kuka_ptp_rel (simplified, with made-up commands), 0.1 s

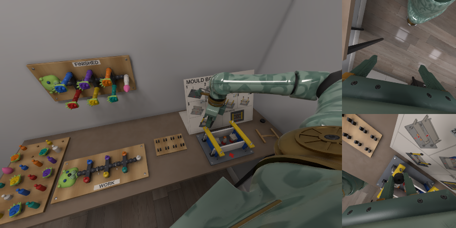R joints 61 88 -70 118 109 -91 -150, 354 -434 130, 0 1 -100, 45 -89 -1, 25. L joints 14 117 -46 135 98 -50 130, 252 436 130, 2 -2 -100, -99 13 -2, 110. Torso joints 341. Base. Head -36 44. Camera 131 -48 581, 58 -42 -70, -59 -81 0

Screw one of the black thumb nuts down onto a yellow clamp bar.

R: GRIP(0.0)
